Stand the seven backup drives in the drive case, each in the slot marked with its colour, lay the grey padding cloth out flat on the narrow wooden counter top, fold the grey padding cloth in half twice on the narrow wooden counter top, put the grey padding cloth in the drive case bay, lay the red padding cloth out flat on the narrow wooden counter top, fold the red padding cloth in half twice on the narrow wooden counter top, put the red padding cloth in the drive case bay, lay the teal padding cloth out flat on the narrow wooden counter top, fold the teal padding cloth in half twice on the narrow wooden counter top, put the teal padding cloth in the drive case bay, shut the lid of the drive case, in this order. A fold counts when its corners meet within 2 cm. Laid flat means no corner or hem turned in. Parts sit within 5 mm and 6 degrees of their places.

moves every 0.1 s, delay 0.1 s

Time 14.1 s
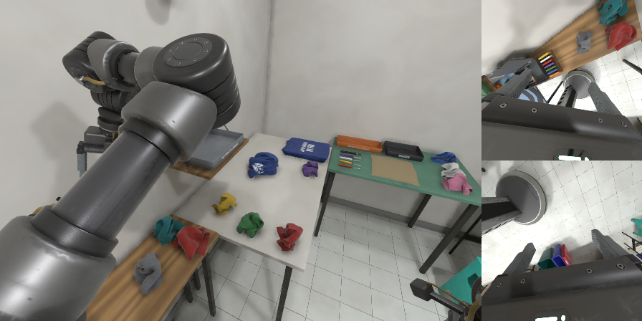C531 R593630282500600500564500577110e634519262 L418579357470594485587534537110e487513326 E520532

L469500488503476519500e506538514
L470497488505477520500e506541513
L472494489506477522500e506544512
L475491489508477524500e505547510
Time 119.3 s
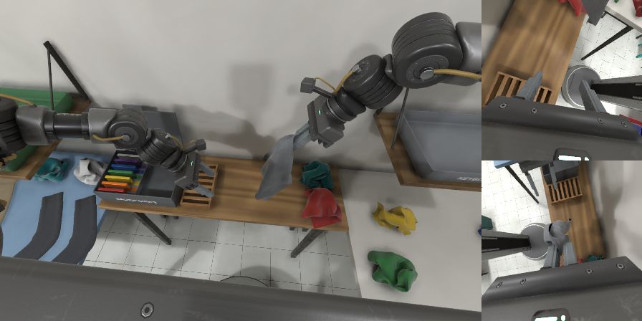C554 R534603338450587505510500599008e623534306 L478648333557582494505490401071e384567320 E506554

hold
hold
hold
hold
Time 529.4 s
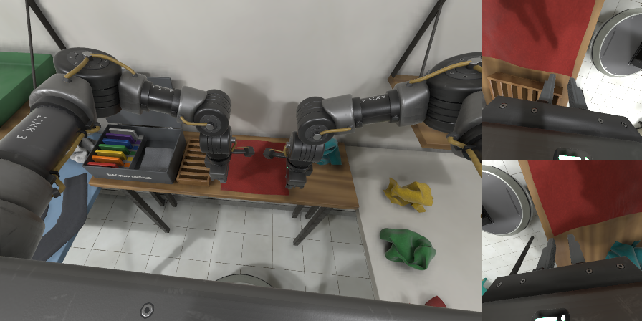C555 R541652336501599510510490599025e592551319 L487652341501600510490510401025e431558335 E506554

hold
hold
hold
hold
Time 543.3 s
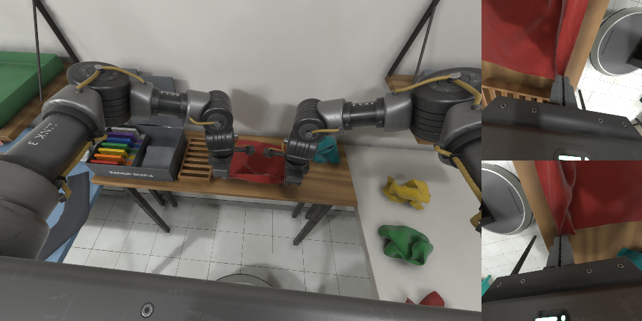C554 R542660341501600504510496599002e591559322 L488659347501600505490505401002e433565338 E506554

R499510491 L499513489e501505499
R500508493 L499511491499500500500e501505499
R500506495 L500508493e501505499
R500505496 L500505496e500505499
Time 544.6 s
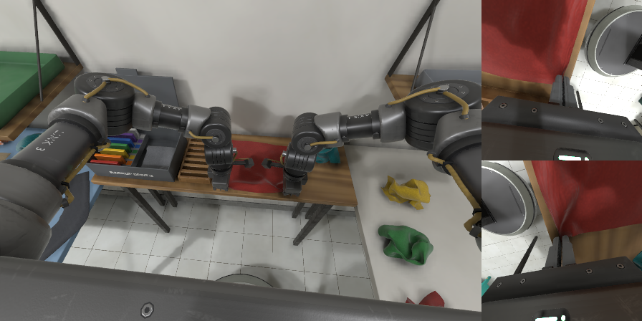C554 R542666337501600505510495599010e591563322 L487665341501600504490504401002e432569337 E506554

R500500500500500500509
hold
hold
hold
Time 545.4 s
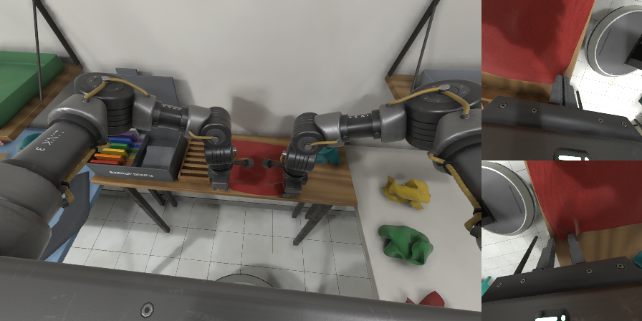C554 R542665336501600505510495599026e591563322 L487665341501600504490504401002e432569337 E506554

R499490498
R499486498e502488501
R499486498e502488501
R500488498e501489501
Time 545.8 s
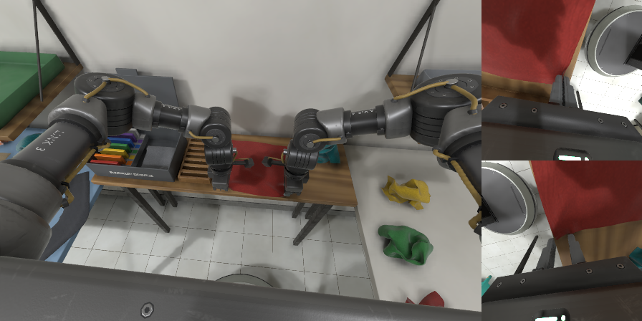C554 R541661336501600505510495599026e592561322 L487666341501600504490504401002e432569337 E506554

R500493498
hold
hold
hold
R499502499
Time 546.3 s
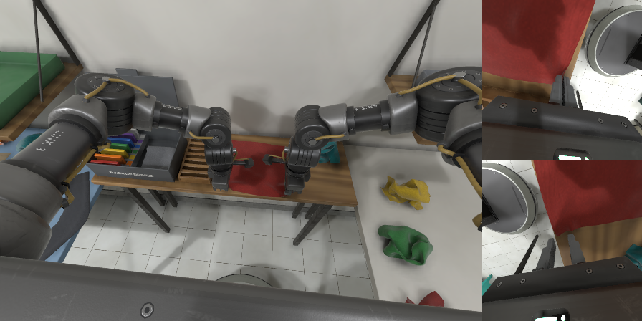C554 R541658335501600505510495599026e592557322 L487666341501600504490504401002e433569337 E506554

R498505499
R497508499
R497511499
R498512499
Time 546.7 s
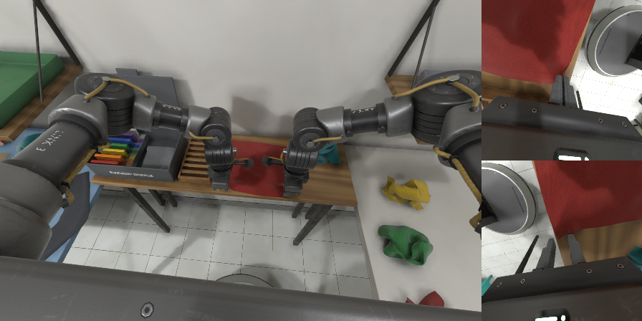C554 R541661335501600505510495599026e591559322 L487666341501600504490504401002e433569337 E506554

R498511499
R499510499
R500509500
R500508500
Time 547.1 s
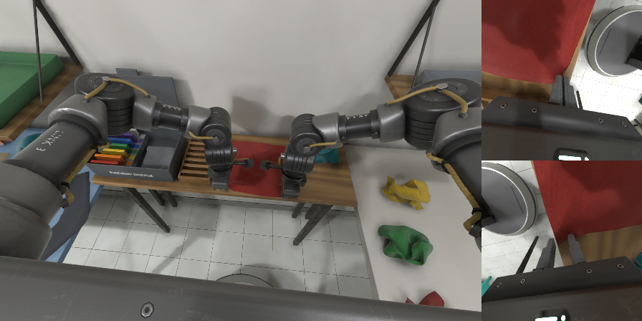C554 R540665335501600505510495599026e590563322 L487666341501600504490504401002e433569337 E506554

R500507499
R500506499
R500504500
hold
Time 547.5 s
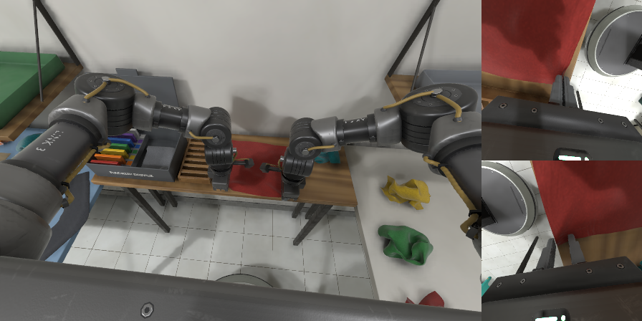C554 R540668334501600505510495599025e590565322 L487666341501600504490504401002e433569337 E506554

hold
R500502501500500500490
R500502501500500500492
hold
R500502499499500500497
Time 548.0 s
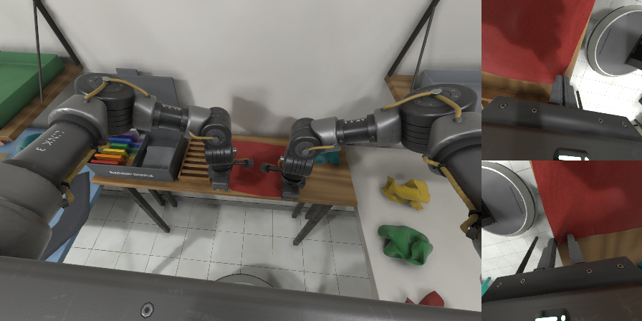C554 R540668335501600505510495599018e590565322 L487666341501600504490504401002e433569337 E506554

R500502499499500500492
hold
R500502500
hold
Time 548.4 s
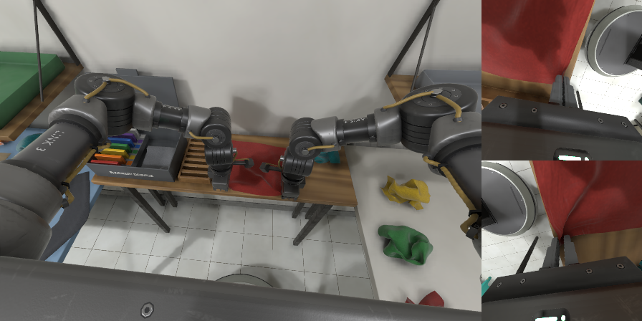C554 R540668335501600505510495599011e590565322 L487666341501600504490504401002e433569337 E506554

R500502500500500500495
R500502500500500500495
hold
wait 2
R500502500500500500490
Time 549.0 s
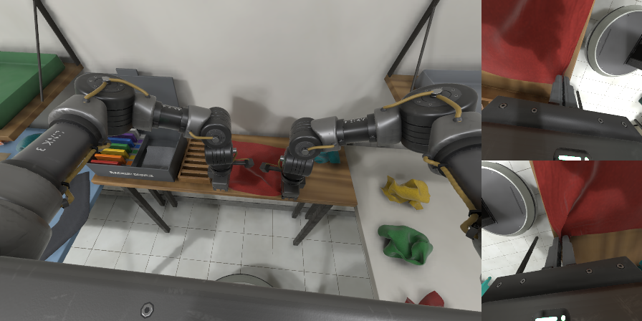C554 R540668335501600505510495599005e590565322 L487666341501600504490504401002e433569337 E506554

hold
hold
hold
hold
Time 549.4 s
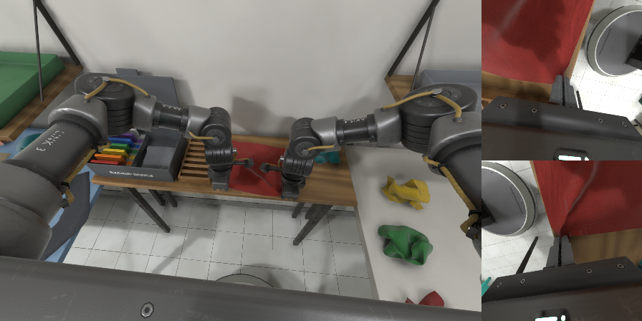C554 R540668335501600505510495599002e590565322 L487666341501600504490504401002e433569337 E506554

hold
R500500501 L500499501
R500498501 L500498502
R500495502499500500500 L500495503
R501491502 L500493503
R501489503 L501492503
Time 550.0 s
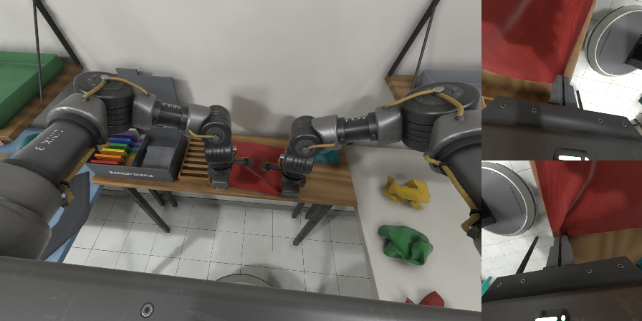C554 R540666335501600504510496599002e590563322 L487664342501600504490504401002e432568337 E506554

R501489502 L501493503
R501491502 L501494503
R500493502 L500496502
hold
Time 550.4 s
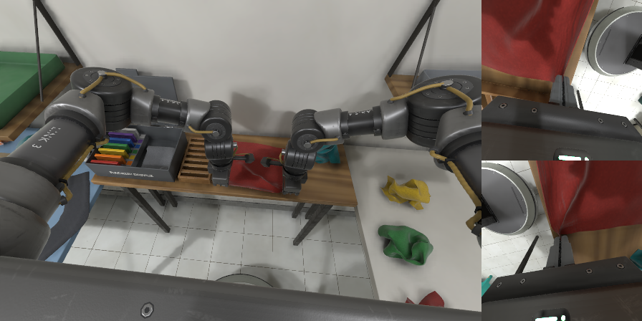C554 R540662336501600504510496599002e590561322 L487662343501600504490504401002e432566337 E506554

R500499500 L500499500
hold
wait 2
R500498502 L500498503
R500496505 L500495506
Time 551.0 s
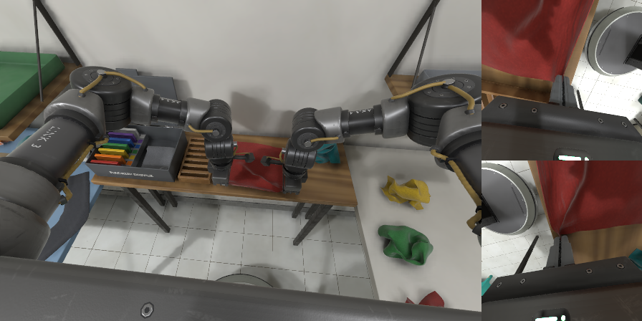C554 R540662336501600504510496599002e590561322 L487661343501600504490504401002e432566337 E506554

R501493509 L501490512
R502490512 L501486516
R502488515501500500500e498486502 L502484518
R502487517e497488502 L502483520501500500500
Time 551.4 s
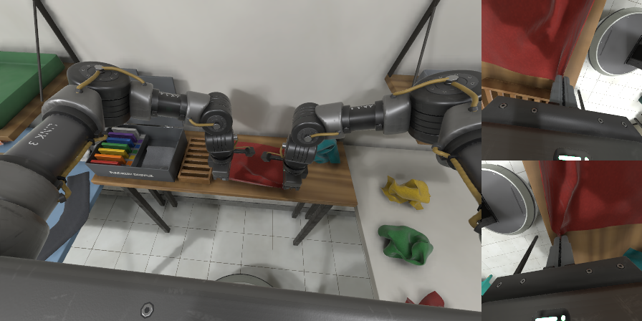C554 R541658340501600504510496599002e590557323 L488657348501600504490504401002e433562338 E506554

R502487517e499490501 L502484521502500500500
R501488518501500500500e498491501 L502485522
R502488519 L503485522502500500500
R502488519501500500500 L503486523503500500500
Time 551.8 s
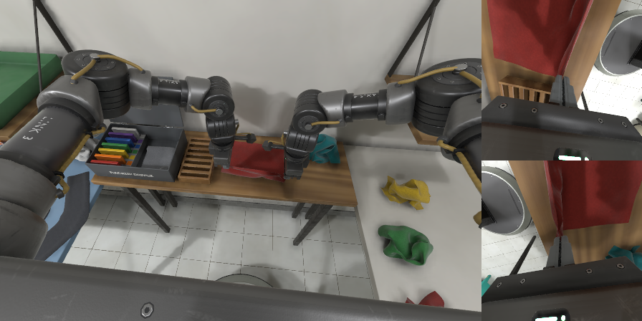C554 R541654346501600505510495599002e590554323 L489651356501600505490505401002e434558339 E506555

R502490520501500500500 L502488524504500500500
R502492520 L502491524503500500500
R502497520501500500500 L503497524503500500500
R502502520502500500500 L503504524503500500500
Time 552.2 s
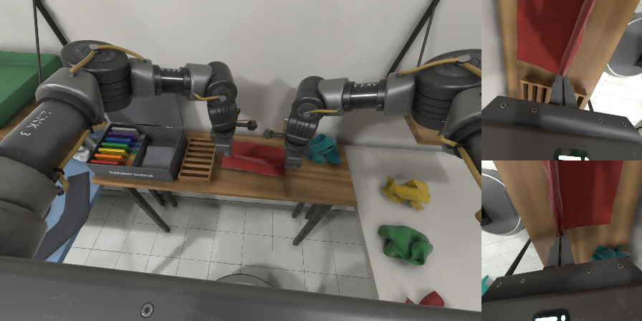C554 R542650354501600506510494599002e588551324 L490646365501600509490509401002e437555339 E506554

R503508520 L503509523503500500500
R502510520 L503512523503500499500
R502510519501500500500 L502513521503500499500
R502510518502500499500 L502514520503500500500
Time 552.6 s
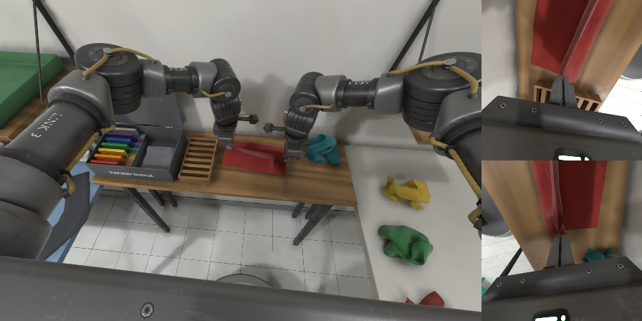C554 R543652363501600507510492599002e584553324 L491649375502599513490513401002e441557339 E506554

R501511515 L502513518503500500500
R501511513 L502513515503500500500
R501510512501500500500 L502513514503500500500
R502509511502500500500 L502512513
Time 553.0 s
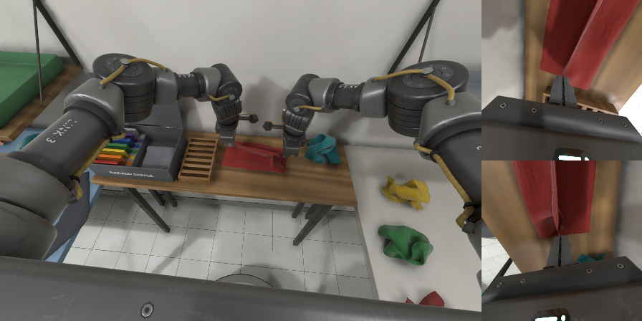C554 R544657369501600509510491599002e580557325 L492655382502599516490516402002e446561338 E506554

R501507508 L501510510502500500500
R501505505 L501507506
R500502502
L500500501
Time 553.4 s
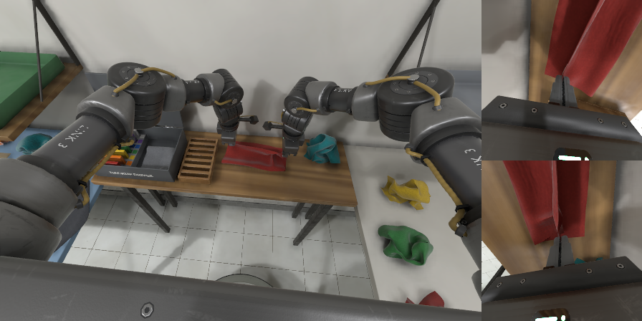C554 R544660373501599511510489599002e577560325 L492659387502598519490519402002e450564337 E506554

R500500500
hold
hold
hold
R500501500 L500501501
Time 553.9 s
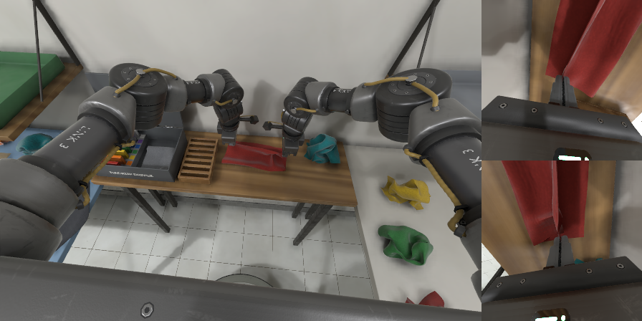C554 R544660373501599511510489599002e577560325 L493659387502598519490519402002e451565337 E506554

R501502502 L500502502
R501503504 L501504505
R502504505 L501505507501500500500
R502505505 L501506509
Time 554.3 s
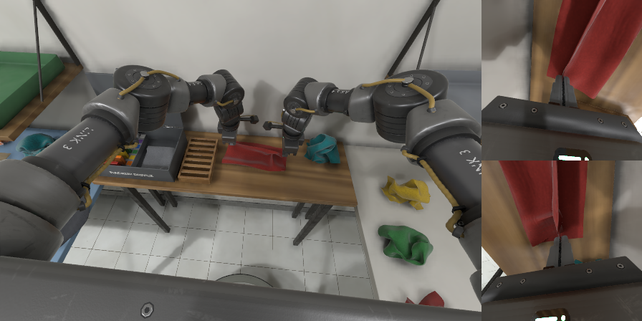C554 R544661374501599511510489599002e576561325 L493660388502598519490519402002e452565336 E506554

R502505506 L501507509
R502505506 L501507509501500500500
R502505506 L501506508
R502505506 L500506508
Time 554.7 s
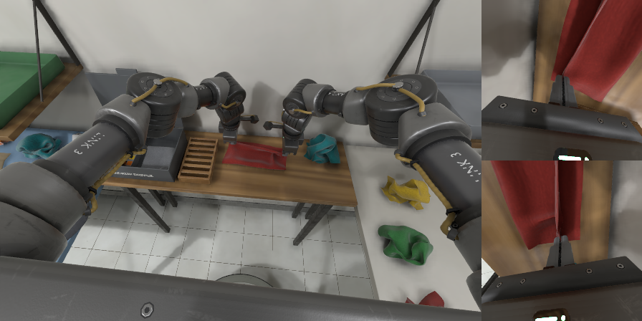C554 R545663377501599511510489599002e574563325 L493663392502598520490520403002e457568335 E506554

R502505505 L500505507
R502504503 L500504506
R502503502 L500502504
hold
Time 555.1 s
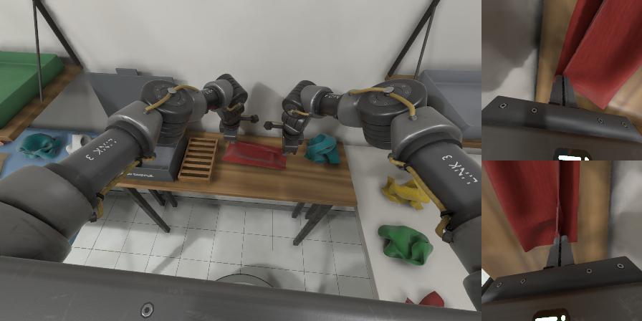C554 R546665378501599511510489599002e571565324 L494665394503598520490520403002e462571333 E506554

hold
hold
R501500500500500500510 L499501500501499500510
R501500500500500500506 L499501500501499500506
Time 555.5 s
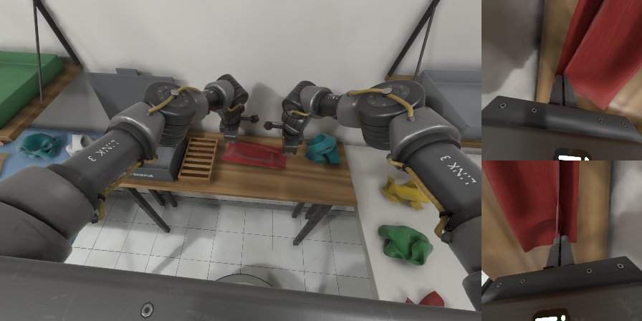C554 R546665379501599511510489599002e571565324 L494665395503598520490520403002e464572332 E506554

L498500500500500500500
hold
hold
hold
R500499500500500500507 L501500500500500500506
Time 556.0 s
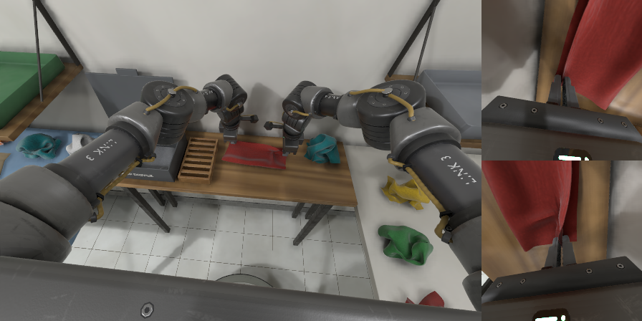C554 R546665379501599511510489599006e571565324 L493665395503598520490521403006e462572333 E506554

hold
R500499500 L500500500
hold
R500499500500500500506 L500499500500500500506
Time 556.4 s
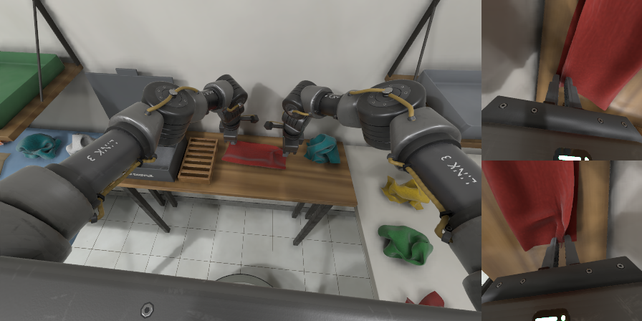C554 R546665379501599511510489599013e571565324 L494665395503598520490521403012e463572332 E506554

R500499500 L500499500
L500499500
hold
R500499500500500500503 L500499500
R500497500 L500497500
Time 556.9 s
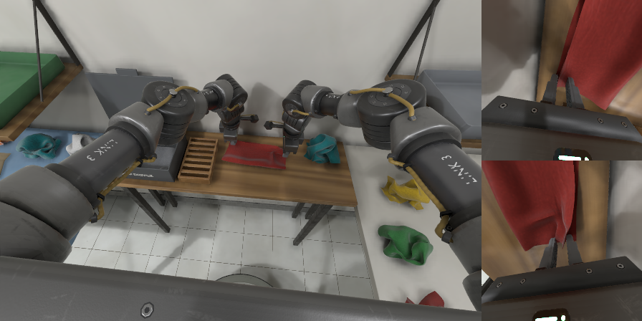C554 R546665379501599511510489599019e571565324 L494665395503598520490520403018e463572332 E506554

R500494501500500500503 L500494500501500500504
R500491501 L500492500
R500488501 L500490500502499500505
R500486501 L500487500502499500500
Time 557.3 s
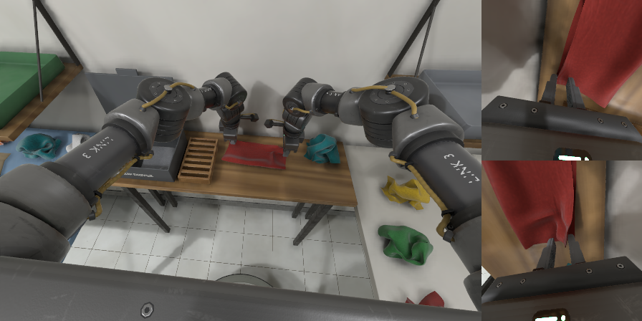C554 R546662379501599511510489599025e572563325 L494663395503598521490521403023e460569334 E506554

R501484499501500500500 L500485498502499499500
R502482495502500500500e515481502 L501483495502498499500
R503481492503500500500 L500482492502496499500e480483506
R503480490504500500500 L500481490502495499500
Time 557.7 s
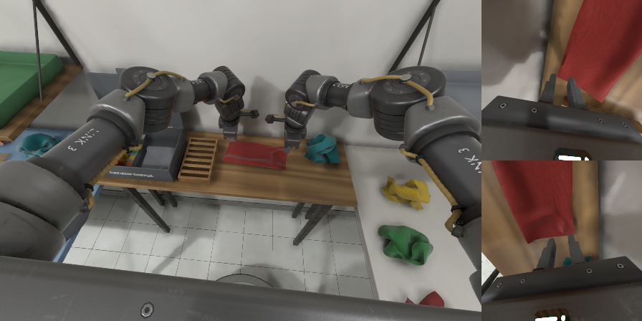C554 R546657379501599512510488599025e576558325 L494657394503597524492524403023e454565336 E506554

R504483490504500499500 L500484491502496499500
R503488493 L501489493501497499500
R501493496501500500500 L500494496500498499500
L500497498
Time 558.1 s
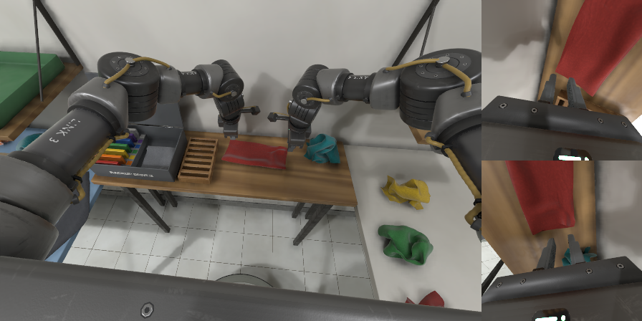C554 R548649375502599517510483598025e583552325 L494651391503596527498527404023e448560338 E506554

hold
hold
hold
R501499497500500500503 L501500499500498499507
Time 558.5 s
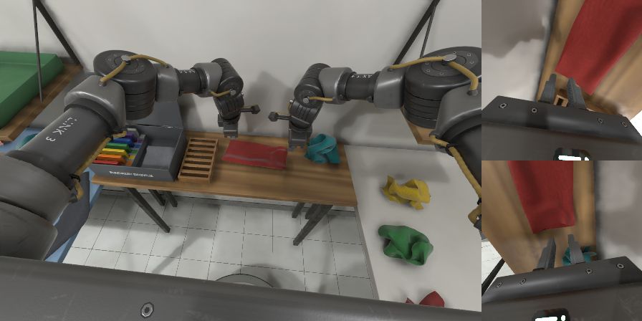C554 R548649375502598517510483598025e584551324 L494650390503596527499527404023e447559338 E506554

R501499494501500500500 L503501499499495498512
R501498491502500501500 L505501497498491496500
R502498487502500502500 L508500496497488495514
R502497484502500502500 L510499495497486494500
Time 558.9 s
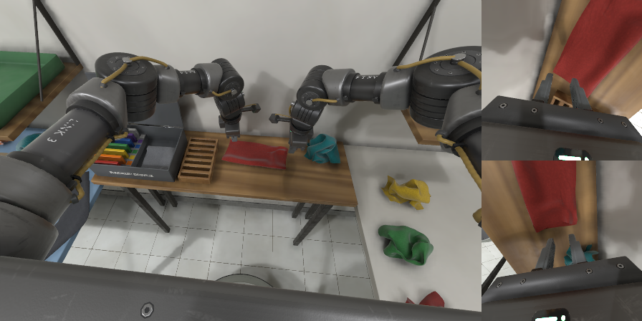C554 R548648372501598519510481598028e587551324 L496650389505597525509525404040e447560338 E506554

R502497484502500502503 L511500495496485493505
R502497483502500502500 L510500496496484493500
R502498483502500502500 L510500496496484493506
R502498483502500502500 L510500496497485493500
